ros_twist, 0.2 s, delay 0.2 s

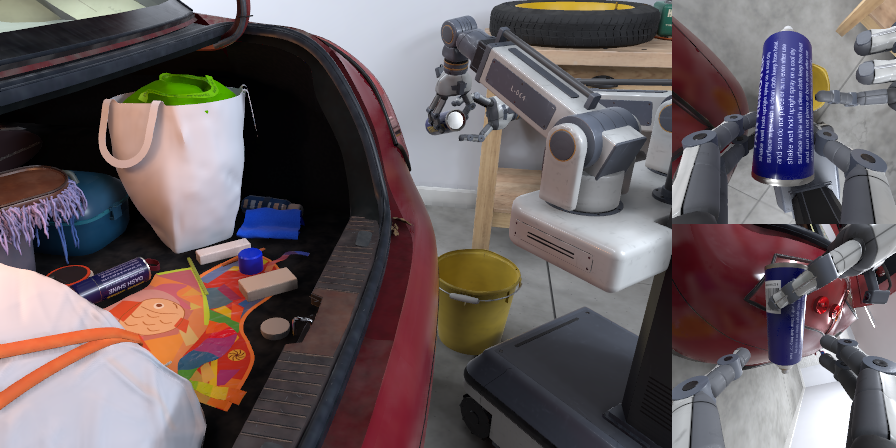R 543 55 774, 21 97 -9, 30 2 95, 77, tips 0 -47 146, 12 47 147, -12 47 147. L 503 131 784, 19 -13 -97, -22 -97 9, 45, tips 0 32 145, 12 -32 146, -12 -28 146. Camera -618 1126 1193, 78 -45 -43, -51 -86 -2

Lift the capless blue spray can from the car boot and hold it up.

right_twist: {linear: {x: 0.022, y: 0.103, z: -0.009}, angular: {x: -0.03, y: 0.03, z: 0.03}}
right_gripper: {position: 0.072}
right_thumb: {thumb_x: 0.000, thumb_y: -0.022, thumb_z: 0.000}
right_index: {index_x: 0.000, index_y: -0.005, index_z: 0.000}
right_middle: {middle_x: 0.000, middle_y: -0.005, middle_z: 0.000}
left_twist: {linear: {x: 0.000, y: 0.000, z: 0.000}, angular: {x: 0.00, y: 0.00, z: 0.00}}
left_gripper: {position: 0.030}
left_thumb: {thumb_x: 0.000, thumb_y: 0.000, thumb_z: 0.000}
left_index: {index_x: 0.000, index_y: 0.000, index_z: 0.000}
left_middle: {middle_x: 0.000, middle_y: 0.000, middle_z: 0.000}
